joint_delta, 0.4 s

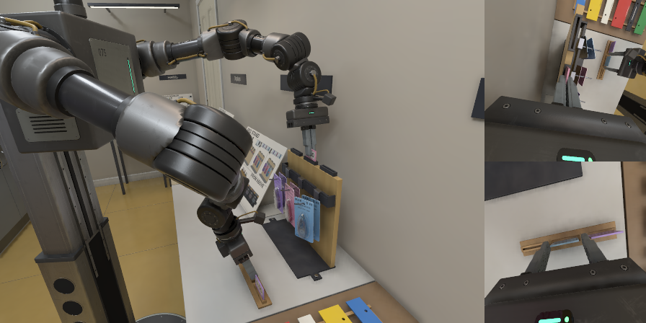R joints 71 25 -123 105 -39 -44 -40, 446 -160 40, 33 10 -94, 31 -95 0, 60. L joints 101 -3 -116 58 -56 25 -94, 644 -16 308, 6 -25 -97, -96 -28 1, 2. Torso joints 939. Base. Camera 448 -710 543, 0 94 -34, 100 -2 -5

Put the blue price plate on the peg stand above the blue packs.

R500501500499501501498484 L499497497493500505498498 B500500500
